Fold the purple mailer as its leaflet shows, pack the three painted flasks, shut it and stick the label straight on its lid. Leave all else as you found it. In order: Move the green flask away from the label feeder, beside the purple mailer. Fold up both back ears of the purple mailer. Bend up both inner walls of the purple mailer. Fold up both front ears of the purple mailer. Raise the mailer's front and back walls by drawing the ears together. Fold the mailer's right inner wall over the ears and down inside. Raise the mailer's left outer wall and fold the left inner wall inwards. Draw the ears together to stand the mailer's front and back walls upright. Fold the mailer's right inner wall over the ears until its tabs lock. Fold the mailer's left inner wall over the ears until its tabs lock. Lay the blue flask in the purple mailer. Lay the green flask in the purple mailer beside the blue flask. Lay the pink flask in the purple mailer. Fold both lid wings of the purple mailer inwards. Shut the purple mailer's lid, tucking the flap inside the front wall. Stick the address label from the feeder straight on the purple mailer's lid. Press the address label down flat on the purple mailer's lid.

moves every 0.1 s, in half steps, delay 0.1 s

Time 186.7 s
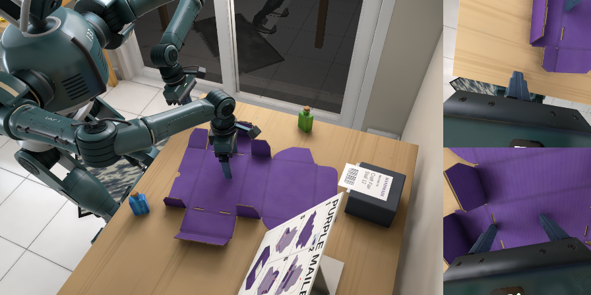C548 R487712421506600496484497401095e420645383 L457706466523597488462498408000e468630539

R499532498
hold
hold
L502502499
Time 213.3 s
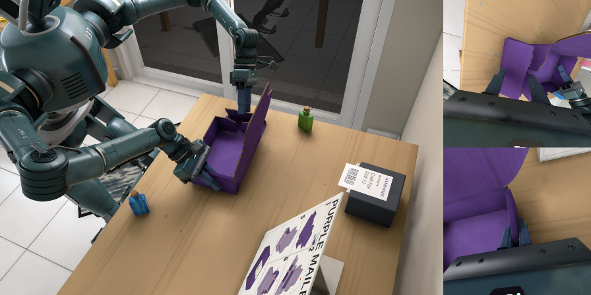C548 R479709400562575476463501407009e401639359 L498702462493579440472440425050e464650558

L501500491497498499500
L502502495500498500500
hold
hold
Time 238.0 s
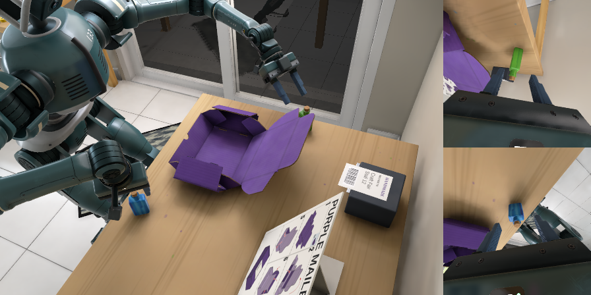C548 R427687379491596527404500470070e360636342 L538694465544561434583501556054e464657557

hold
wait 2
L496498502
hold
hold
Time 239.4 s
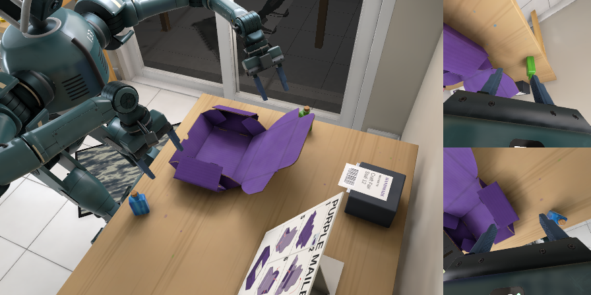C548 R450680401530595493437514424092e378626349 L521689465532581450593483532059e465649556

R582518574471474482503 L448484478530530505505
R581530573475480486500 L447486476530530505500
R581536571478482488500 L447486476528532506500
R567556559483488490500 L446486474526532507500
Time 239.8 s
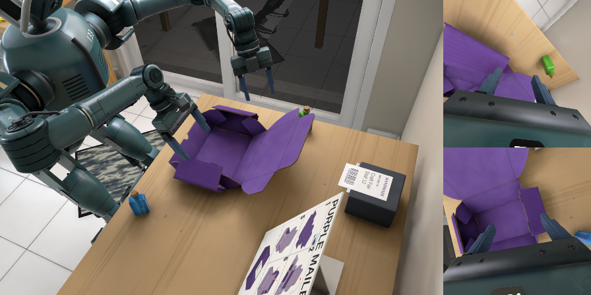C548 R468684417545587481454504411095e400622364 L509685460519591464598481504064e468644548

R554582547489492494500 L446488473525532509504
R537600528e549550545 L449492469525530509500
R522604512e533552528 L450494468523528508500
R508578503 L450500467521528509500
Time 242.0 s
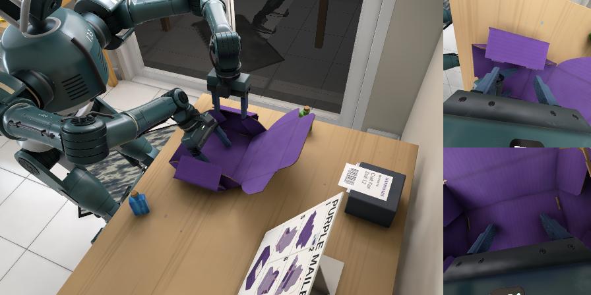C548 R479712427550583478459500409095e417637379 L488688448497600493592500460072e471639523

L501534508502504499512
L506530519506504498500
L508514525505504496511e500496515
L511504528505504496500e499490518
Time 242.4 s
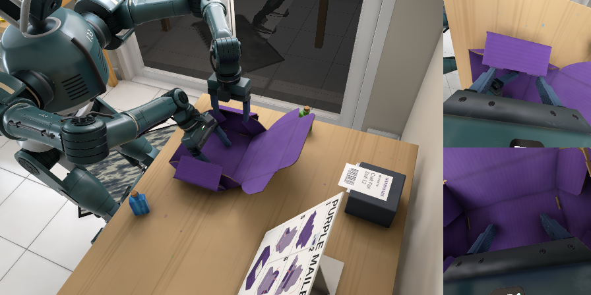C548 R479712427550584478459500409095e417637379 L489693450498600495591500458084e472641524

L511502526505502496503
L506504515
L504508505
L502512499
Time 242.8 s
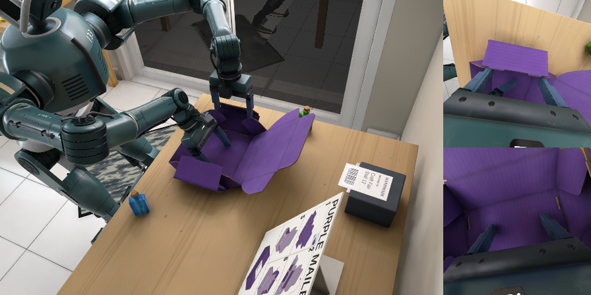C548 R479711427550583478459500409095e417637379 L490694455501600498590498457095e471640528

L500512500
L500510500
L500512500
L500514500
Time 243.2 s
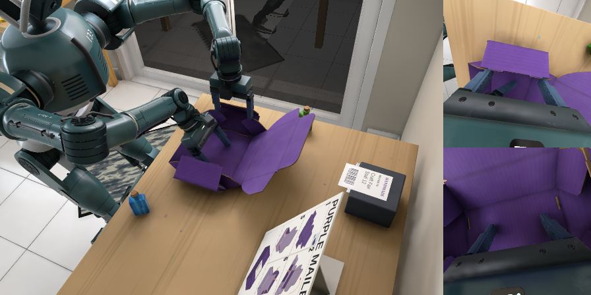C548 R479711427550583478459500409095e417637379 L490695455501600498590498457095e471641528

hold
L500512500500500500500
hold
hold
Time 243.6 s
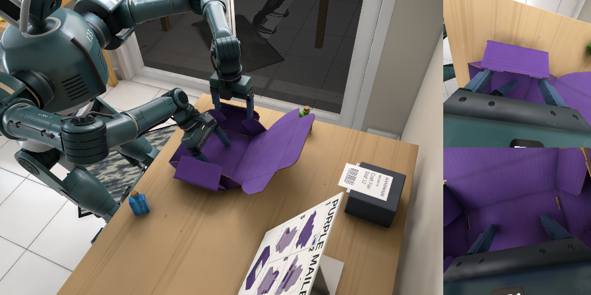C548 R479711427550583478459500409095e417637379 L490695455501600497590498457095e471641528

L503502501
L504494500503500501514
L510494498503500501500
L514498497502500506500
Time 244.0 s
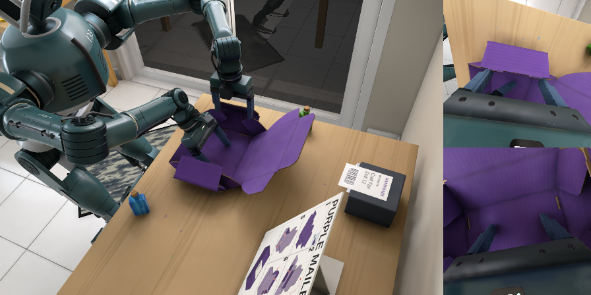C548 R479712427550583478459500409095e417637379 L491695455500600498590499457095e471640528

L510506498504500509500
L504510498505500511500
L502512499505500511500
L500512500505500507487
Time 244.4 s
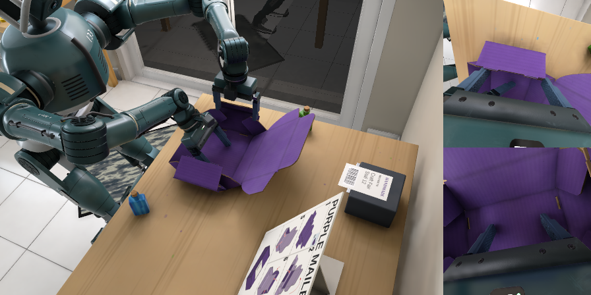C548 R479711427550584478459500409095e417637379 L492695454495600501590505457109e472641524

L496514502505500507500
L493514503503502507483
L491514506503502507500
L491514506506502509489
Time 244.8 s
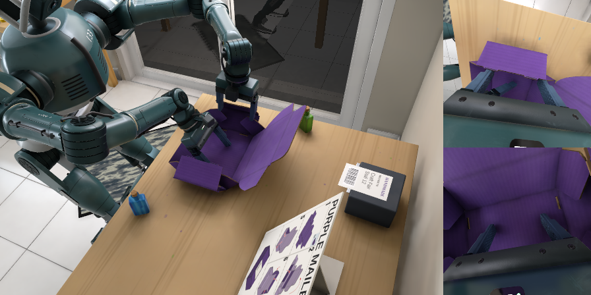C548 R479711427550583478459500409095e417637379 L492695455491600503590509457087e472641523

L490514506507500512500
L490512506505498513506
L488512507503494507500
L488514507503490501516
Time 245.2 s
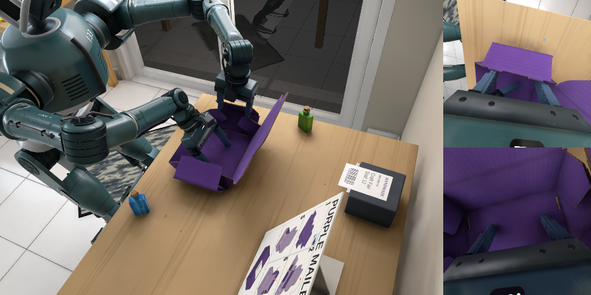C548 R479711427551583478459500409095e417637379 L490695455486599505589515457080e472642522

L489514509502490499500
L489516509499492498509
L491518506498494494500
L497518503497498493500
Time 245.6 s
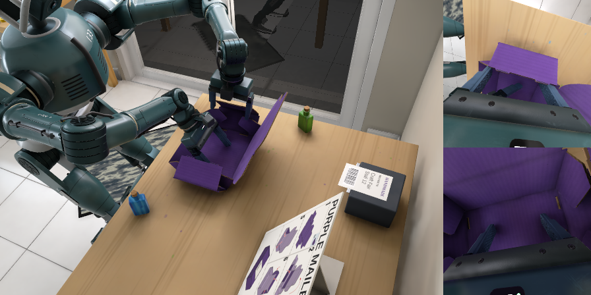C548 R479711427551583478459500409095e417637379 L487695457489599503592511462100e472642526

L501518502497500493500
L501516502498500494500
hold
hold
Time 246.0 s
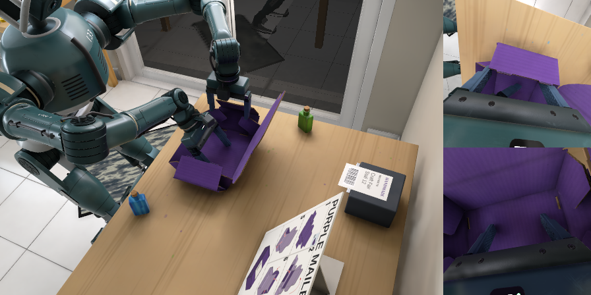C548 R479711427550583478459500409095e417637379 L487696457496600500593504463100e471642529

L504516498499498498495
L509516494498498496484
L512518493500498496500
L510518494500500494483
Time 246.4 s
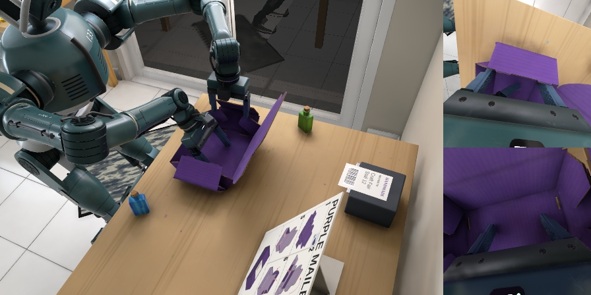C548 R479711427550583478459500409095e417637379 L488697456497600500593503463086e471642529

L507520495
L501522497497502499476
L498526496
L499528498501502502475
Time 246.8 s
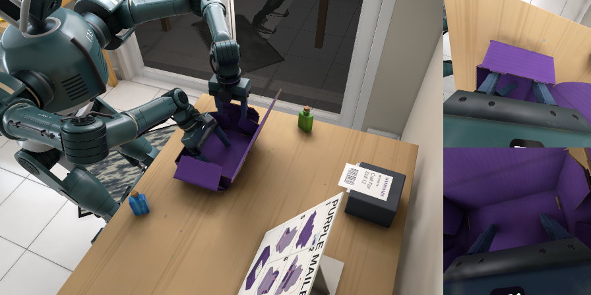C548 R479711427551583478459500409095e417637379 L489698455500600499593499463060e472642528

L499530498
R499514498498500505493 L499530498500500500486
R499502498 L499526498500500500500
R498486496499500503477
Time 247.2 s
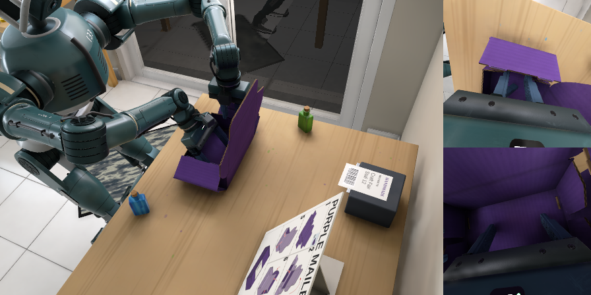C548 R479711427550583478459500409095e417637379 L489700455500600498593500463028e472643527

R493466492497500497500
R488448492494500491481
R483434485495500487500
R479422474498498486509
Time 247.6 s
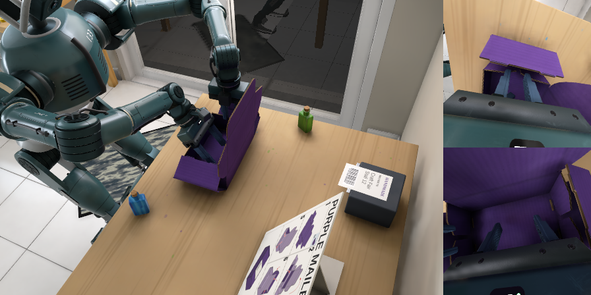C548 R478705426552582476459499409063e415633377 L489700454499600499593500463028e472643527

R479420459505496485500
R479430444512496482525
R480454430523496478500
R484482422534500477523
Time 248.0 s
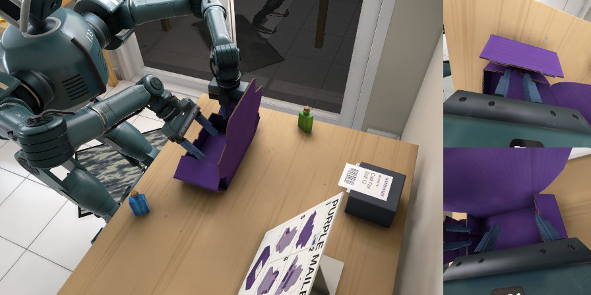C548 R473687417563575480462508408080e403625365 L489700454499600499593500462028e472643527

R495520424540504477500
R508548441539508480500
R511560469523506488500
R509552496507502495500e503532497
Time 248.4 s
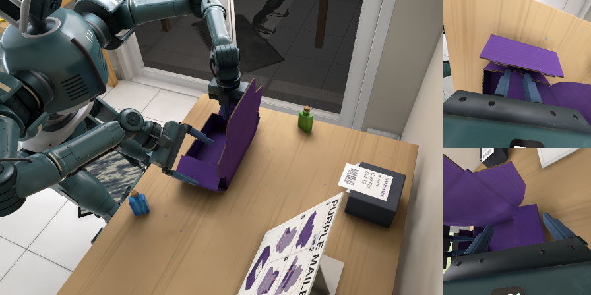C548 R471689402575566498464539416103e382636348 L489700454500600499593500462028e472643527

R506532504
R503514501
hold
hold
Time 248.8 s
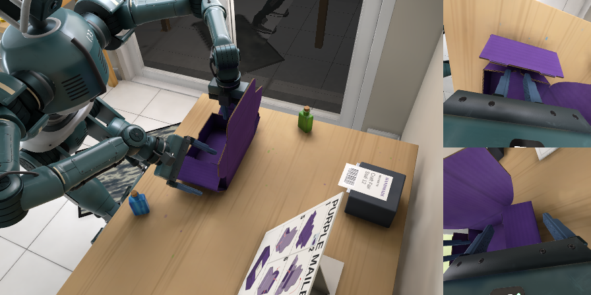C548 R472697401577564499464543417103e382641347 L489700454500600499593500462027e472643527

hold
hold
hold
R504502498
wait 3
R509508507
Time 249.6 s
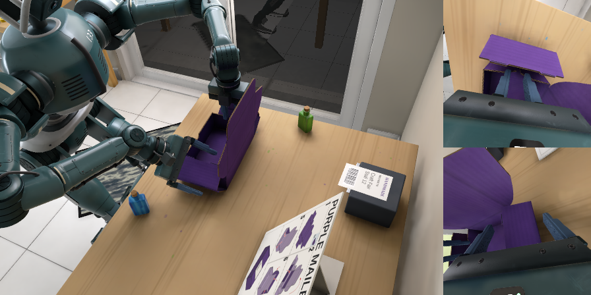C548 R472697401577564499464543417103e382641347 L489700454500600498593500462027e472643527

R517512515
R518504517
R513492516500500500497
R509488516
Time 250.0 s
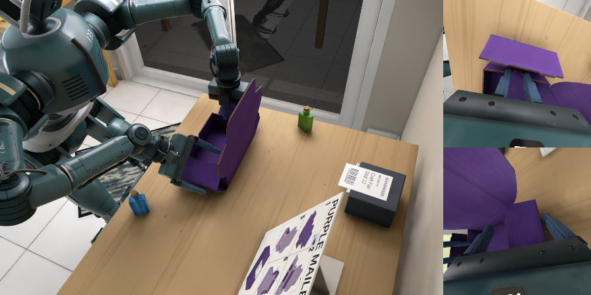C548 R475698404577564499464543417103e386642349 L489700454500600498593500462027e472643527

R507492512501500502491
R506498510497500503500
R508500510493500503487
R507504508491500504500
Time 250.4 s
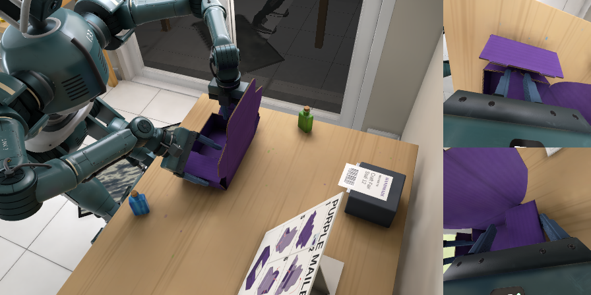C548 R476696407576565499463541417092e389640351 L489700454500600498593500462027e472643527

R504506505487500505484
R503510501483500507500
R502514499481500508487
R500518496480500510500
